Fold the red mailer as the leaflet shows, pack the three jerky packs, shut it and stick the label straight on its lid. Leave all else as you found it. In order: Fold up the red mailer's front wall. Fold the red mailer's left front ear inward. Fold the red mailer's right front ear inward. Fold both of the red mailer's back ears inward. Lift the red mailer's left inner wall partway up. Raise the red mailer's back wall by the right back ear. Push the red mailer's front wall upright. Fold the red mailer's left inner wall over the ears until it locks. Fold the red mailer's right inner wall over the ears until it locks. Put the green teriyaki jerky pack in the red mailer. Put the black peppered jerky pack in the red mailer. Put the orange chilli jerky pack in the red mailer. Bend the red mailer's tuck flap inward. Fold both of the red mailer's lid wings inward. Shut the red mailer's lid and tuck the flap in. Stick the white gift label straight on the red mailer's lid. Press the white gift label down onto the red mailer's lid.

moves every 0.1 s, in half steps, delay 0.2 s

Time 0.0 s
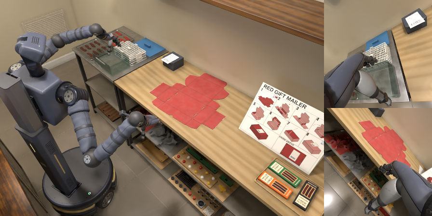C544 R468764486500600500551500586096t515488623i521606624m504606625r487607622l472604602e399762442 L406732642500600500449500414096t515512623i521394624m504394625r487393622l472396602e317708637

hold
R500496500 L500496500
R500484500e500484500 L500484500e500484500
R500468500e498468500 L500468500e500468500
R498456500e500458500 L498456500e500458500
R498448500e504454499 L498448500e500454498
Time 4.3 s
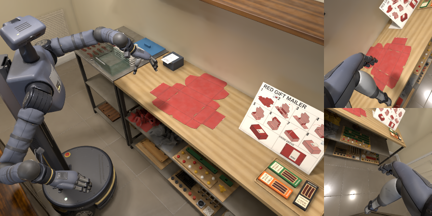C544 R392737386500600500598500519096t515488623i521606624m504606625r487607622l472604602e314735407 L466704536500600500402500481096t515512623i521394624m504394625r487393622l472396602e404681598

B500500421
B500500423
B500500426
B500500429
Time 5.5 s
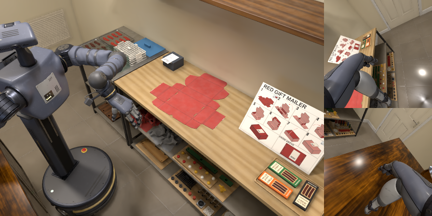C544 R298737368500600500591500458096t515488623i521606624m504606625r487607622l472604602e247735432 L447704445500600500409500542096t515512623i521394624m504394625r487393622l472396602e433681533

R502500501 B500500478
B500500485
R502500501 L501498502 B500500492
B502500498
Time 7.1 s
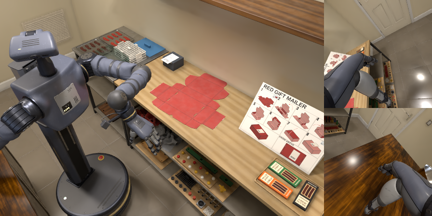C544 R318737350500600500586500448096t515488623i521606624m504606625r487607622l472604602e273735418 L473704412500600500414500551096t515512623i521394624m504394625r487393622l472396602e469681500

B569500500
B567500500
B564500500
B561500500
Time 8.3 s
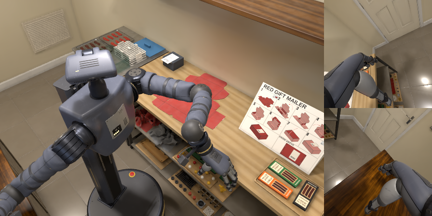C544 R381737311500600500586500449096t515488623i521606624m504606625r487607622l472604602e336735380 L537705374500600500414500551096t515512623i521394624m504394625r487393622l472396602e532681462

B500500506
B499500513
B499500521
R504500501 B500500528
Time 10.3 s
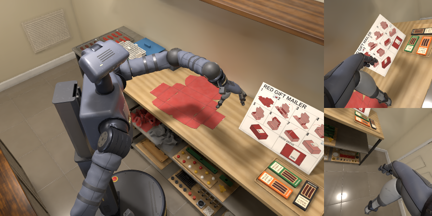C544 R492737325500600500598500518096t515488623i521606624m504606625r487607622l472604602e413735347 L567704475500600500402500482096t515512623i521394624m504394625r487393622l472396602e505682538

B500500579
B500500577
B500500574
B500500570
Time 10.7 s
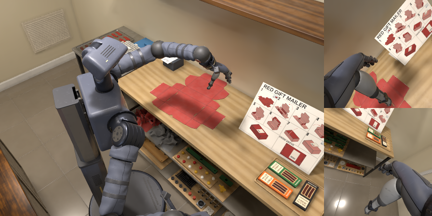C544 R523737348500600500591500542096t515488623i521606624m504606625r487607622l472604602e441735349 L559704511500600500409500458096t515512623i521394624m504394625r487393622l472396602e483682557

B500500565
R498500498 L500498498 B500500561
B500500556
B500500550
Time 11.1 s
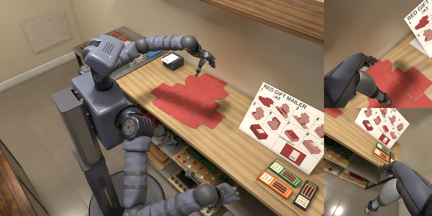C544 R545737373500600500580500560096t515488623i521606624m504606625r487607622l472604602e465735357 L544704541500600500420500440096t515512623i521394624m504394625r487393622l472396602e461682569

B500500543
B500500537
R500500498 L502500498 B500500530
B500500523
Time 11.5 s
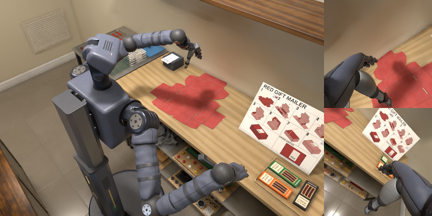C544 R557737394500600500569500572096t515488623i521606624m504606625r487607622l472604602e480735365 L530704559500600500431500428096t515512623i521394624m504394625r487393622l472396602e443681574

B500500516
R498500496 L500500498 B500500509
hold
hold
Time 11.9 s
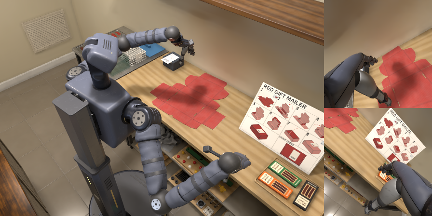C544 R562737404500600500564500577096t515488623i521606624m504606625r487607622l472604602e487735370 L523704567500600500436500423096t515512623i521394624m504394625r487393622l472396602e435681576

hold
hold
hold
E507503
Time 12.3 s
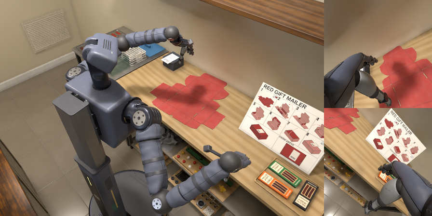C544 R562737405500600500563500577096t515488623i521606624m504606625r487607622l472604602e487735370 L522704568500600500437500423096t515512623i521394624m504394625r487393622l472396602e434681576

E528513
E553526
E567533
E559529
hold
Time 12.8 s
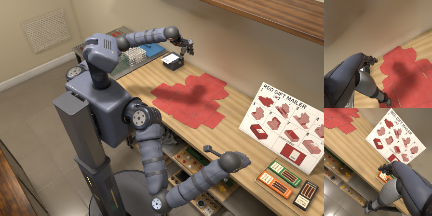C544 R562737404500600500563500577096t515488623i521606624m504606625r487607622l472604602e487735370 L522704567500600500437500423096t515512623i521394624m504394625r487393622l472396602e434681576

hold
hold
hold
hold
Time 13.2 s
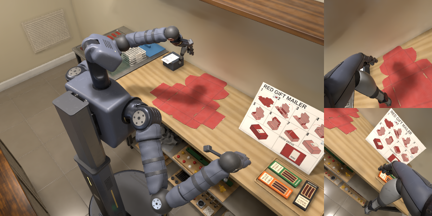C544 R562737404500600500563500577096t515488623i521606624m504606625r487607622l472604602e487735370 L522704568500600500437500423096t515512623i521394624m504394625r487393622l472396602e434681576

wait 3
Li498500500m500512501r500507501l500501501
Li496500500m500543488r500533498l502518507
Li495500500m501558464r502561474l505549500
Lm502541455r502553453l507561474
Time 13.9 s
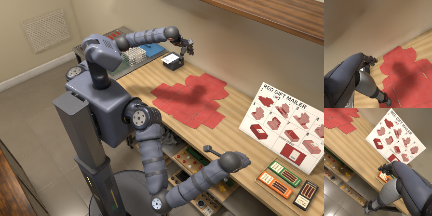C544 R562737404500600500563500577096t515488623i521606624m504606625r487607622l472604602e487735370 L522704568500600500437500423096t515512623i520394624m504403626r488399622l472397603e434681576

Li498500500m502517467r504527453l505541452
Lm501504487r502506474l503514463
Lm500502493r500501492l500500482
Lr500500495l500499494
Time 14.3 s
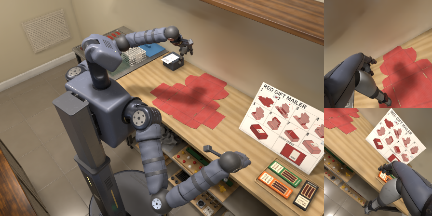C544 R562737404500600500563500577096t515488623i521606624m504606625r487607622l472604602e487735370 L522704568500600500437500423072t515512623i516395624m506455579r490460573l479462570e434681576

Rm500499500 Lm500500497
Ri498500500m500488501r500494501l500499500 Lr500500498
Ri496500500m500457488r500467498l502482507 Lr500500499
Ri495500500m502443464r502439474l505451500
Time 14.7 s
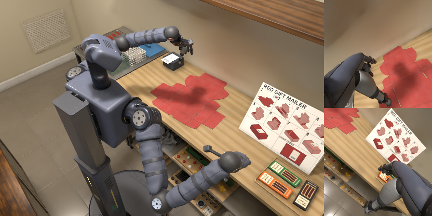C544 R562737405500600500563500577096t515488623i521606624m504605625r487606622l472604602e487735370 L522704568500600500437500423072t515512623i515394624m506456574r490460567l478461560e434681576

Rm502459455r502447453l507439474
Ri498500500m502483467r504473453l505458452
Rl503486463
Rm500498493r500499492l500500482
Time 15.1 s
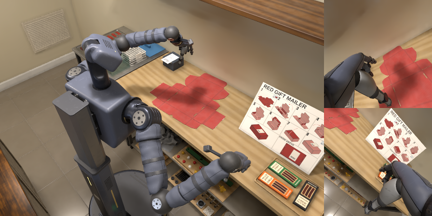C544 R562737404500600500563500577072t515488623i516604624m506546585r490542585l478543589e487735370 L522704568500600500437500423072t515512623i515394624m506456574r490460566l478461559e434681576

Rr500500498l500501496
R496504520500494500500t500505501i500496501r500500496l501501497
R487512562500484500500
R482516594500476500500t500506501i500494501
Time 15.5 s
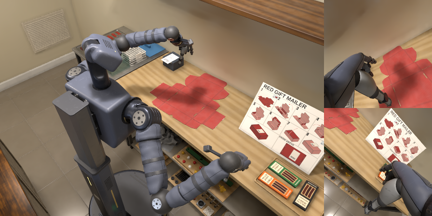C544 R562737405500600500563500578071t515488623i515605624m506543575r490540569l478538561e487735370 L522704567500600500437500423072t515512623i515394624m506456574r490460566l478461559e434681576

R481518607500474500500t500508502i500491502m500500499
R479520606500474500500t500502500i500498500m501500500
R480520604500472500500
R481520603502472501500
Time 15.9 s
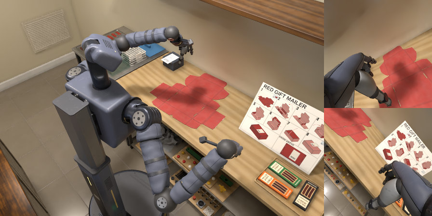C544 R558741425500600499548501588058t515497625i515596626m506543574r490540566l479539560e491736372 L522704568500600500437500423072t515512623i515394624m506456574r490460566l478461559e434681576

R480520604503474499500
R480520604503474499500m499500500
R480520604502474501500
R482520605502474501500
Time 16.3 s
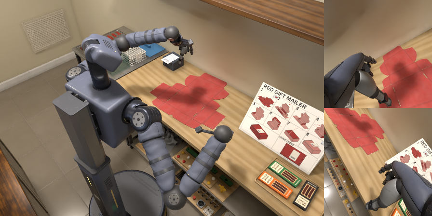C544 R553745448500600499529501596060t515495624i515598625m507543574r490540566l479539560e500735374 L522704567500600500437500423072t515512623i515394624m506456574r490460566l478461559e434681576

R481518607503474499500e578456522
R481518607503474499500
R479520606503472499500
R482518594503476499500 L497508497500502500500t500493502i500507502
